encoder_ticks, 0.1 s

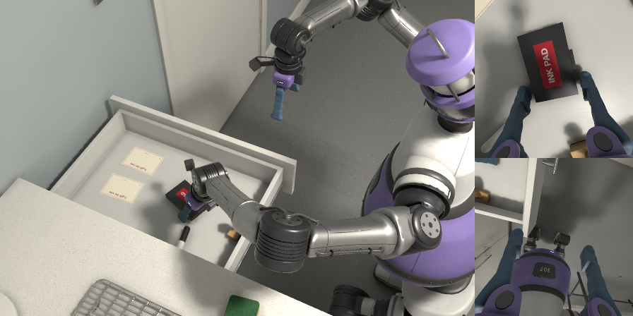R joints 121 5 -92 77 -60 98 -107, 444 25 237, 0 0 -100, 0 -100 0, 100. L joints -56 138 38 95 -72 44 -160, 582 295 20, 32 -12 -94, -34 -94 0, 86. Torso joints 56. Camera 115 929 1212, 29 -55 -79, -90 -44 -2
3423,2110,1000,2922,1363,3159,828,100,1412,3619,2482,3129,1225,2549,226,86,56

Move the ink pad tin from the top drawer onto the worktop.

3423,2110,1000,2922,1363,3159,828,100,1409,3622,2481,3127,1224,2545,227,86,56
